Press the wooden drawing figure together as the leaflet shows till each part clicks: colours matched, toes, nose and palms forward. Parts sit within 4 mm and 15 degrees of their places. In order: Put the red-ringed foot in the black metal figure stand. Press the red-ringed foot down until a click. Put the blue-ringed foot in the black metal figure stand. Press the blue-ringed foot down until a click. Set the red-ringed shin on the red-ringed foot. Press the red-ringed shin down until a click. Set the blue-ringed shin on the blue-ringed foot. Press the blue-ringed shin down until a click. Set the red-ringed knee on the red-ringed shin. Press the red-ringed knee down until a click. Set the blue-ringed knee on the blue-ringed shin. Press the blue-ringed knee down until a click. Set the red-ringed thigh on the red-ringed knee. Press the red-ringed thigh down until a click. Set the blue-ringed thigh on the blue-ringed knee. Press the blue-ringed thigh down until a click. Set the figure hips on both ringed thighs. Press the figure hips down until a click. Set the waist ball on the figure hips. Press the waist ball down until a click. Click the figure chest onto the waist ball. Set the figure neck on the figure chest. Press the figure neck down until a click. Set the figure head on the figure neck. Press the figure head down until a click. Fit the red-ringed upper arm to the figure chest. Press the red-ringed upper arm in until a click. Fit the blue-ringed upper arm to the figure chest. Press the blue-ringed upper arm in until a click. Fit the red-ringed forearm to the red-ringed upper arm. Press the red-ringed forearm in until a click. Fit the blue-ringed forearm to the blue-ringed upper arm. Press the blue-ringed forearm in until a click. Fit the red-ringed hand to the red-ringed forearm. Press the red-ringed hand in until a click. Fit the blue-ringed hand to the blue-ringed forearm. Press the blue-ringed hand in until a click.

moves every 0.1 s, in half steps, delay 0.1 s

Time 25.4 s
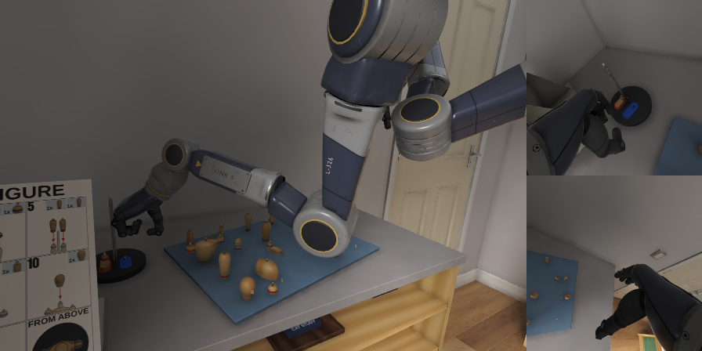C513 R579503458500600499481501598096t515488623i521606624m504606625r487607622l472604602e570501378 L433570401498598519599500511016t517475606i517431608m507456574r490460566l479461559e527541362

L592488496504466500500
L593490500504464500500
L594494507504464500500
L595496511503464501500
L595498515503466501500
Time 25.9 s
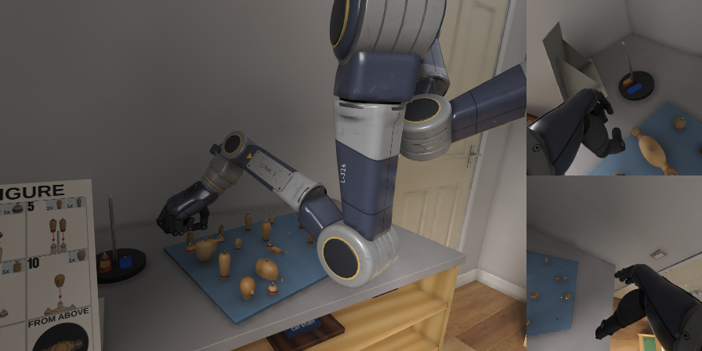C513 R579503458500600499481501598096t515488623i521606624m504606625r487607622l472604602e570501378 L458567402490597521590500543016t517475606i517431608m507456574r490460566l479461559e535544346

L599500522504466502500
L601504528504466502500
L600508534503466501500
L597510540503470501500
L594512547503478501500
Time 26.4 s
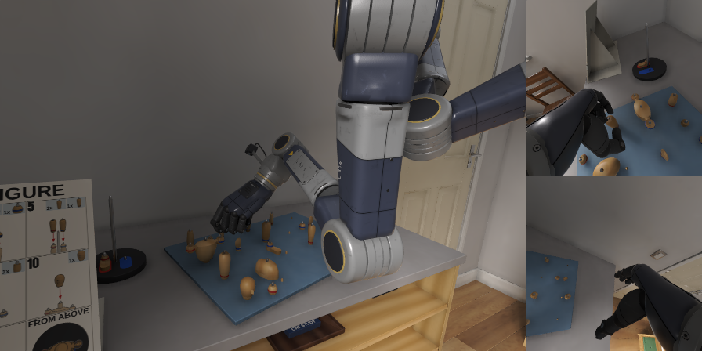C513 R579503458500600499481501598096t515488623i521606624m504606625r487607622l472604602e570501378 L484568409480596520571500570016t517475606i517431608m507456574r490460566l479461559e536544346

L587516551500486500500e529490550
L577520551
L566524548
L552526545
L543528541502500499500
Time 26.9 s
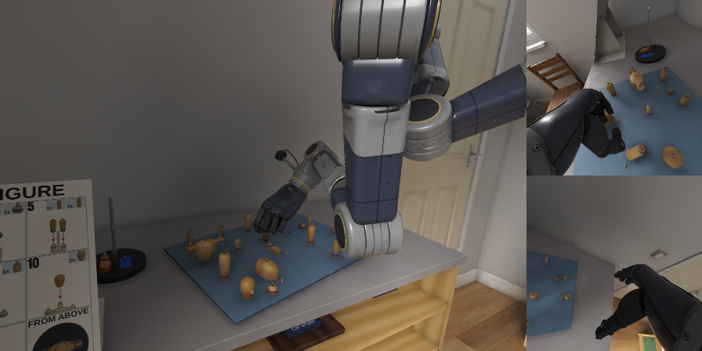C513 R579503458500600499481501598096t515488623i521606624m504606625r487607622l472604602e570501378 L506575425477596519565501576016t517475606i517431608m507456574r490460566l479461559e544541360

L533530533
L523532525
L514530515
L507526507
L504514502
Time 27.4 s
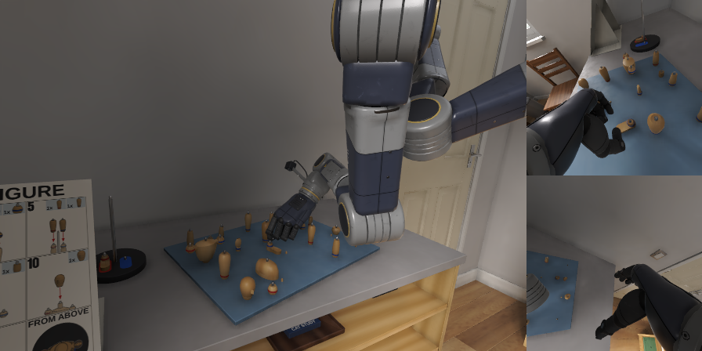C513 R579503458500600499481501598096t515488623i521606624m504606625r487607622l472604602e570501378 L512582431478596519565500576016t517475606i517431608m507456574r490460566l479461559e546539365

L502504499
hold
L501498497
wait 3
L498500497
hold
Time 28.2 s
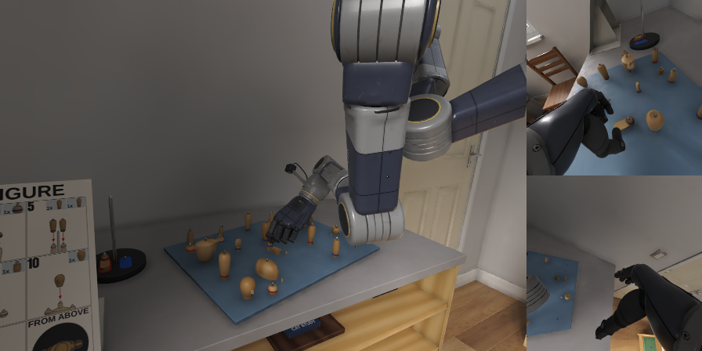C513 R579503458500600499481501598096t515488623i521606624m504606625r487607622l472604602e570501378 L512584431478596519565500576016t517475606i517431608m507456574r490460566l479461559e546539365

hold
L502498499
hold
L502508499
L498524501
L497534502
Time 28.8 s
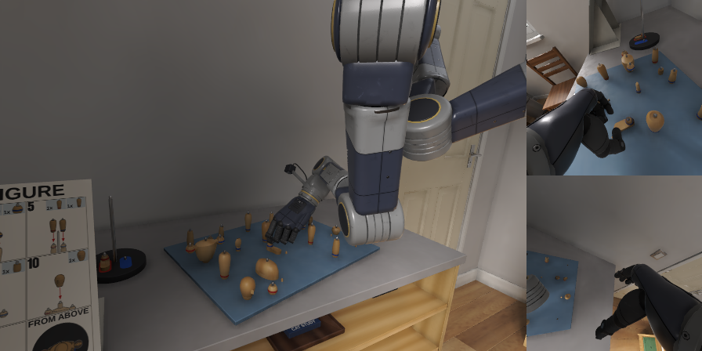C513 R579503458500600499481501598096t515488623i521606624m504606625r487607622l472604602e570501378 L512586431478596519565500576016t517475606i517431608m507456574r490460566l479461559e546539365

L498536504500502500500
L499530503
L500518500
L499508498
hold
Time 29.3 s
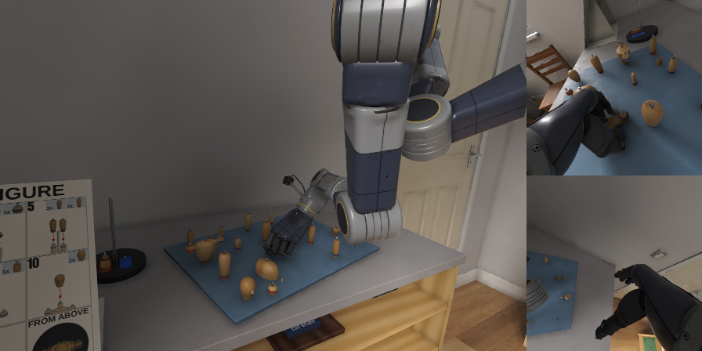C513 R579503458500600499481501598096t515488623i521606624m504606625r487607622l472604602e570501378 L511594432478596519566500576016t517475606i517431608m507456574r490460566l479461559e545539366

L502500499
Lt501496500i501504500
Lt501495500i501505500
Li501505500
Li500505500
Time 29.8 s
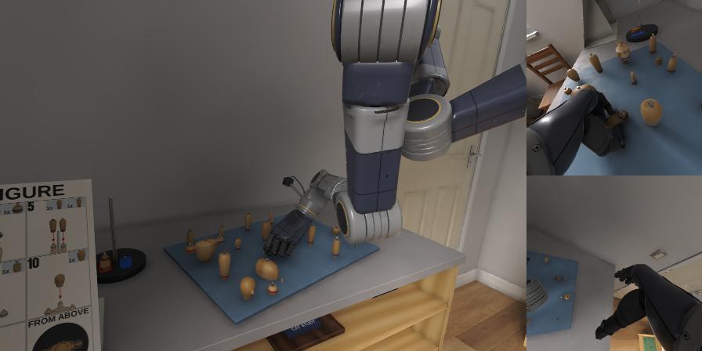C513 R579503458500600499481501598096t515488623i521606624m504606625r487607622l472604602e570501378 L511594432478596519566500576011t518472606i518435608m507456574r490460566l479461559e545539366

Lt500498500i500505500
Lt500498500i501505500
Lt499501500i500501500
Lt500499499i500502498m500500499r500500499l500500499
Lt500496498i500504497m500500497r500500497l500500497
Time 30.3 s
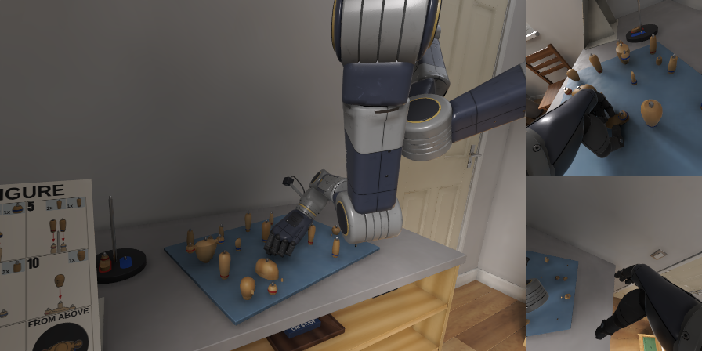C513 R579503458500600499481501598096t515488623i521606624m504606625r487607622l472604602e570501378 L511594432478596519566500576008t517471606i518439608m507456573r490460566l479461559e545539366

Lt501495498i501505497l501500497
Lt500494498i501506498m500500497r500500497
Lt500495498i501507497m500500497r500500497l501499498
Lm500500497l500500498
Lm500500497r500500497l500500498
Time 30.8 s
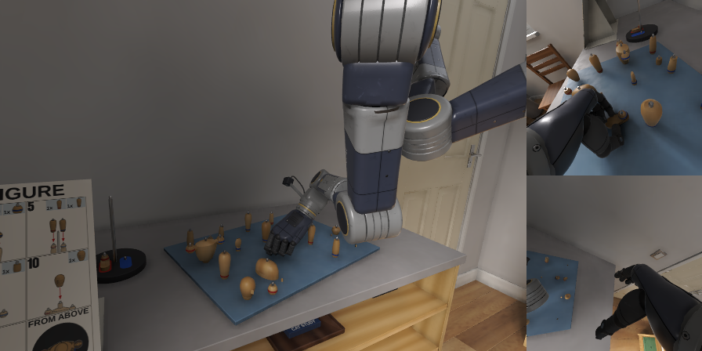C513 R579503458500600499481501598096t515488623i521606624m504606625r487607622l472604602e570501378 L511594432478596519566500576006t518469606i518439608m507456568r491460561l479460555e545539366

Lm500500497l500500498
L501496497i501507497m500500497r499500497l500499498
L501486497t500497498i501506497m500500497l500499498
L501474497i501506498m500499498r500499498
L492464495t500498499i501505498l500499499
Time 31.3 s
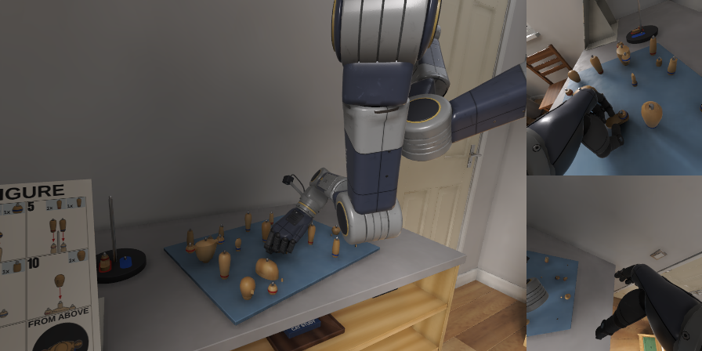C513 R579503458500600499481501598096t515488623i521606624m504606625r487607622l472604602e570501378 L511591432478596519566500576006t518469606i518439608m507456564r490459557l479460552e545539366

L480460491500502500500r500498500
L464460488500504500500m500500501l500500501
L451460486500506500500t500499499
L440462484501508502500m500501502r500500501
L429466478499508503500i501504498
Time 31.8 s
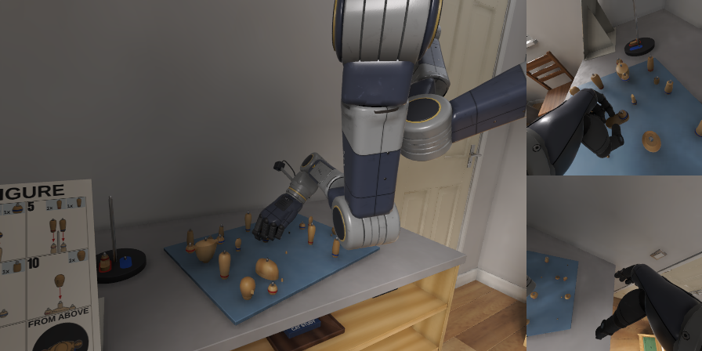C513 R579503458500600499481501598096t515488623i521606624m504606625r487607622l472604602e570501378 L499580429479596521569500572006t518469607i518439608m507456565r490458558l478459553e542541362

L421466477498510501500l501500501
L413468475500512500500
L406474472501514502500m500500501r500500501
L405478470500514504500
L404484471501514502500
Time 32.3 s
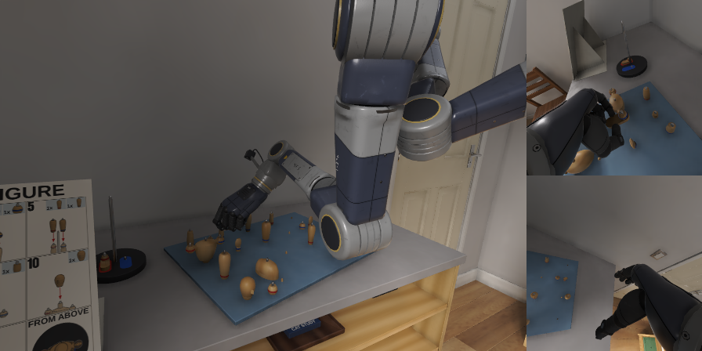C513 R579503458500600499481501598096t515488623i521606624m504606625r487607622l472604602e570501378 L474572423481596522577500564006t518469606i518439608m507456566r490458559l479459553e537542358

L404490471501514502500
L405496473501514502500
L403502474501514502500
L405510473502514503500
L407516473502512503500
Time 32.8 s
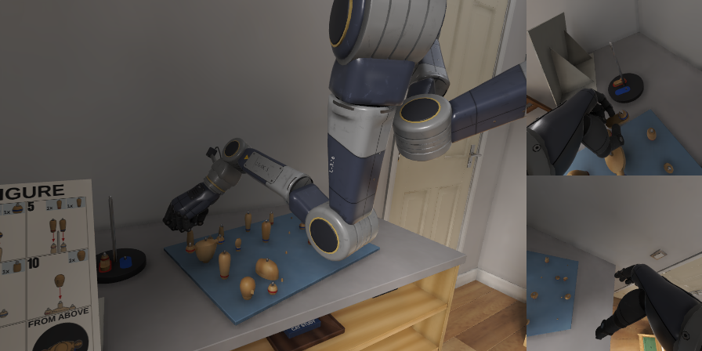C513 R579503458500600499481501598096t515488623i521606624m504606625r487607622l472604602e570501378 L449572416484596525584500554006t518469606i518439608m507456566r490458559l479459554e533542360

L417522477501510502500
L425526479501510502500
L436530481501510502500
L445530485501508502500
L458530489
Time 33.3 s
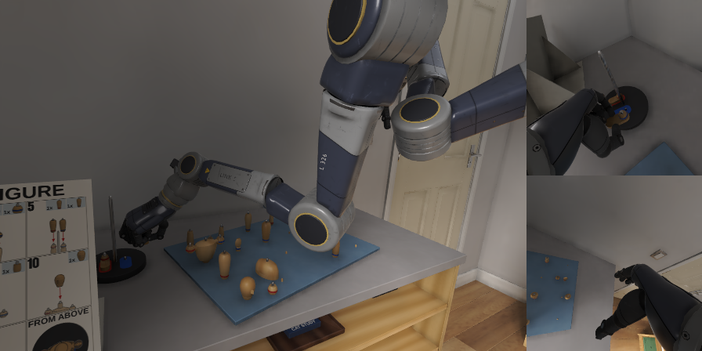C513 R579503458500600499481501598096t515488623i521606624m504606625r487607622l472604602e570501378 L426580409486595527590501544006t518469606i518439608m507456567r490458559l479459554e524540366

L466528491501502502500
L472524494501502502500
L480520494
L491510496
hold
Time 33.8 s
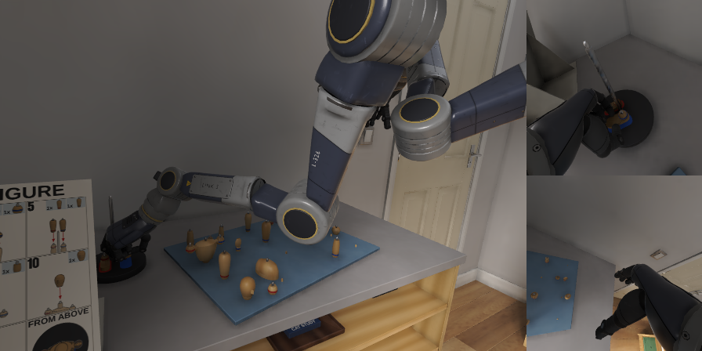C513 R579503458500600499481501598096t515488623i521606624m504606625r487607622l472604602e570501378 L418587408486595527590501543006t518469606i518439608m507456567r490458559l479459554e520538368

L502498499
hold
Lt500498499i501505498m500500501l500500501
Lt500496498i501507497m500500499r500500499l500500499
Li501508496m500499498r500500498
Lt500494497m500500497l500499498
Li501508496m500499498r499499498
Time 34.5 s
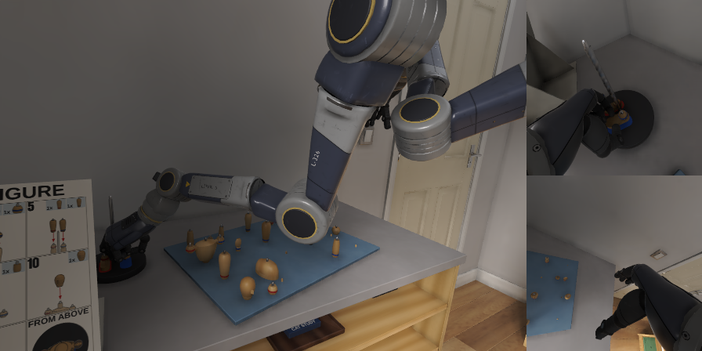C513 R579503458500600499481501598096t515488623i521606624m504606625r487607622l472604602e570501378 L418587408486595527590501543006t518469607i518439608m507456566r490458558l478459553e520538368

hold
hold
L502504496501502502500
L501512494
L501514494
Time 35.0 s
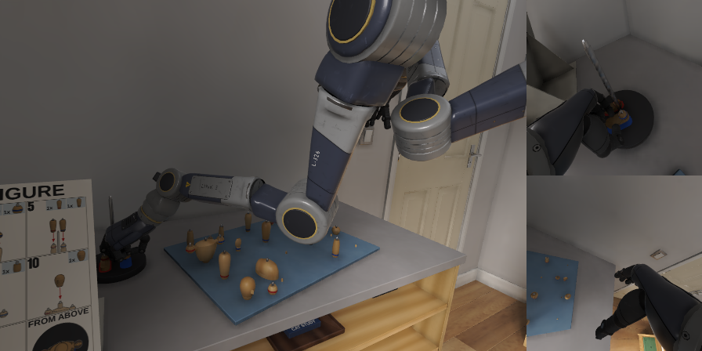C513 R579503458500600499481501598096t515488623i521606624m504606625r487607622l472604602e570501378 L418587408485595528591502542007t518469607i518439608m507455564r490457557l478458552e520538367

L501510497
L502508499
L502508499
L502508499
L503508498
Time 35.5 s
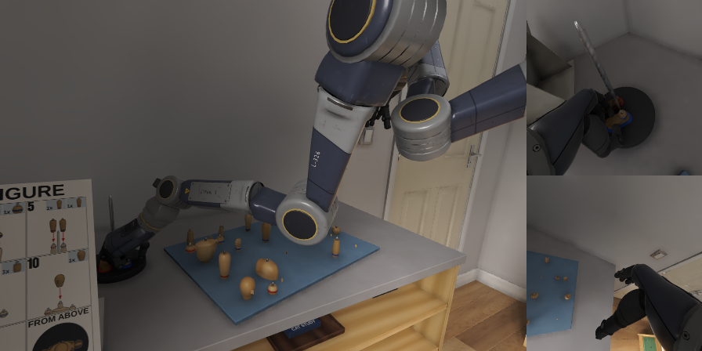C513 R579503458500600499481501598096t515488623i521606624m504606625r487607622l472604602e570501378 L418591407485595528591502542006t518469607i518439608m507455564r489457557l478458552e520538367

hold
hold
Lt500496498i501506497m500500499l500500499
Lt500498499i500502499l500500499
Lt500501500i500499500m500500501l500500501
Lt500503500i500498500m500500501l500500501
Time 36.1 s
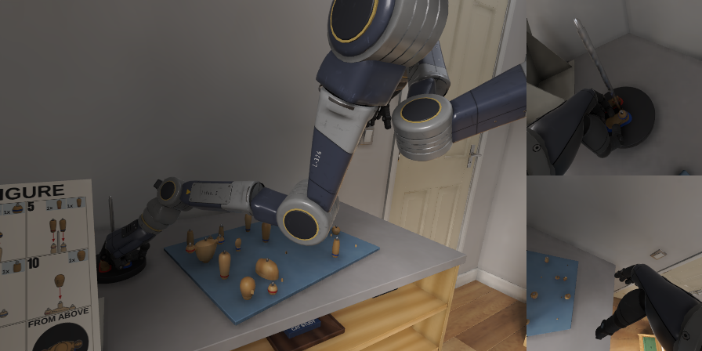C513 R580503458500600499481501598096t515488623i521606624m504606625r487607622l472604602e570501378 L418591407484595528591503542007t518469607i518439608m507455563r489457556l478458551e520538367

Lt500504500i500496500
hold
Li499496501
L501506497t500499500i499495502
L501504497
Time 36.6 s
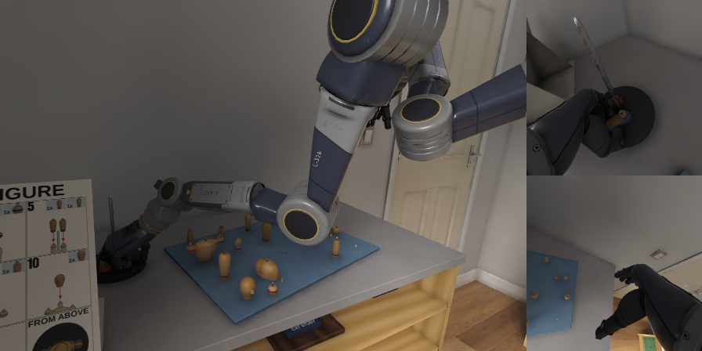C513 R580503458500600499481501598096t515488623i521606624m504606625r487607622l472604602e570501378 L418591408484595528591503542011t518473607i518438607m507455564r489457557l477458552e520538367

L501496497i499495502
L500486496t499496499i500499501m500502510r501503510l501503508
L501472497502492499500t499497499i500502499r501503509l501503507
L502460499502482499500t500496498i501506497m500501505r500501505l501501504
L504456502500472500500t500495498i501507497m500500497r500500497l501499498
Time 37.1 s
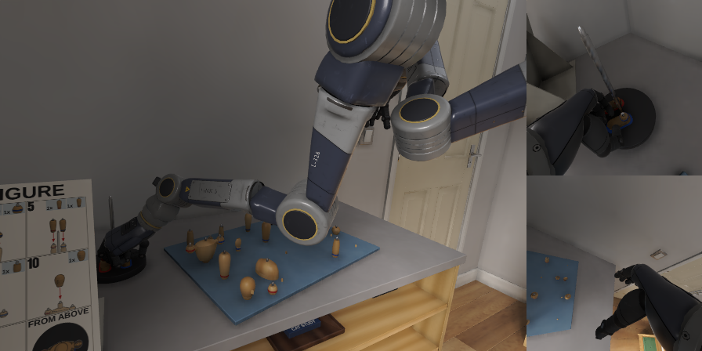C513 R579503458500600499481501598096t515488623i521606624m504606625r487607622l472604602e570501378 L418589407484595527590502545008t518469606i518436608m507457572r490460564l478461558e520538367

L504458502499466498500t500501500i500500501m499499501r500500501l501500501
L502460503501466497500t500499501i500500501m499499502r500500501l500500501
L500466504502466499500t500501502i500497502m500500502r500500502l500500502
L498478511500464500500t500500501i500499501m500500502r500500502l500500501
L494492516500464500500
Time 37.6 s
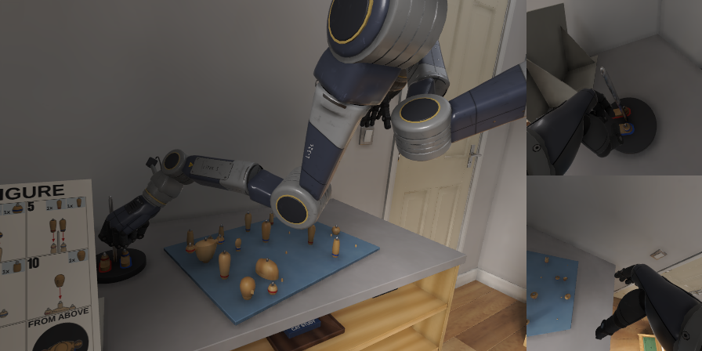C513 R579503458500600499481501598096t515488623i521606624m504606625r487607622l472604602e570501378 L417577409477595522569500572004t518467606i518439608m506457573r490460565l479461559e516532378

L494512513500464500500r500500501
L498528511500466500500
L500530507500474500500
L501526502502482499500i500501500
L502520499502490499500t500497499i500503499m500500499r500500499
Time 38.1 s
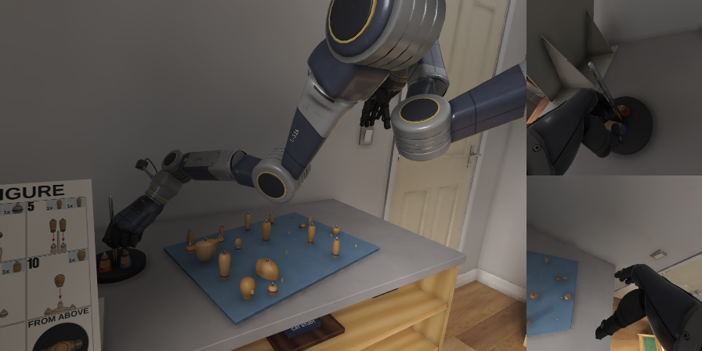C513 R579503458500600499481501598096t515488623i521606624m504606625r487607622l472604602e570501378 L416582412472595514546501589005t518468606i518438608m506457574r490460566l479461559e508525385

L502512499t500498500i500502500m500499500r499500500
L503508498t500498499i500502499m500500499r500500499
L503506498t500499500i500503500m500500501r500500501
L503506498t500497500i501505500
L502504499
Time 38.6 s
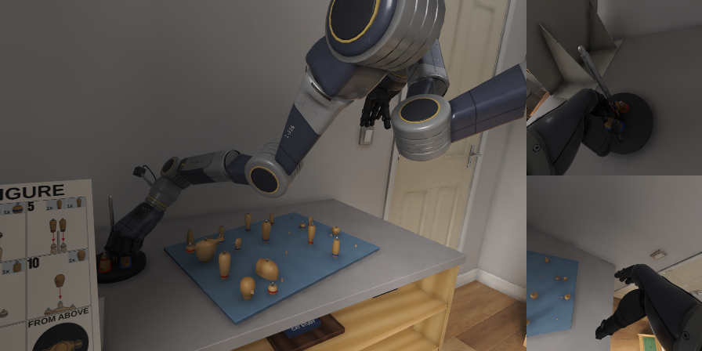C513 R579503458500600499481501598096t515488623i521606624m504606625r487607622l472604602e570501378 L416587412472595513542500591001t518465606i518442608m506457574r490460566l479461559e505523385

L502506499t500497500i501505500
L501510497t500500501i500502500
L502518499t500501500i500501499m500500499r500500499
L502526499t500498499i500503498m500500497r500500497l500500498
L503526498t500496499i500504498l501500497
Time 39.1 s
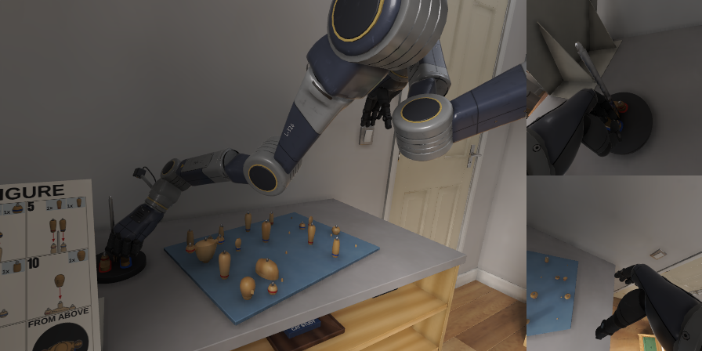C513 R580503458500600500481500598096t515488623i521606624m504606625r487607622l472604602e570501378 L415588412471595514542500591000t518463604i519446606m506456574r490460566l479461559e503522385

Lm500500497r500500497
Li501505499m500500497r500500497l501499497
Lm500500497r500500497
L503520498t500497500i500504499l500500499
L503510498t500499500i500501500m500500501r500500501l500501501
